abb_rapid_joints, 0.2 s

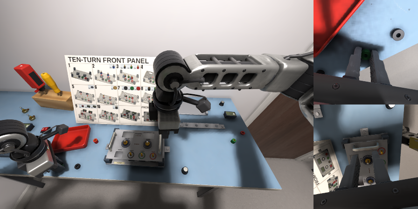R joints 87 22 -86 118 -92 93 3, 325 -24 146, 1 0 -100, -100 -6 -1, 23. L joints 87 91 -118 131 -112 67 -3, 261 349 13, 0 0 -100, -74 -68 0, 17. Torso joints 448. Base. Head 0 46. Camera 121 0 473, 70 0 -72, 0 -100 0
T_ROB_R: MoveAbsJ [86.6,21.5,-86.3,117.6,-92.0,93.5,2.7], vmax, fine, tool0;
T_ROB_R: g_MoveTo 23.4;
T_ROB_L: MoveAbsJ [87.0,91.0,-118.2,131.2,-111.6,67.2,-2.7], vmax, fine, tool0;
T_ROB_L: g_MoveTo 16.8;
Set_torso [448.1];
Set_base [0.0,0.0,0.0];
Set_head [0.1,45.7];

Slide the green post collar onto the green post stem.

T_ROB_R: MoveAbsJ [86.8,33.8,-84.9,125.8,-90.3,94.5,-1.3], vmax, fine, tool0;
T_ROB_R: g_MoveTo 24.0;
T_ROB_L: MoveAbsJ [87.0,91.0,-118.2,131.2,-111.6,67.3,-2.7], vmax, fine, tool0;
T_ROB_L: g_MoveTo 0.3;
Set_base [-0.1,0.0,0.0];
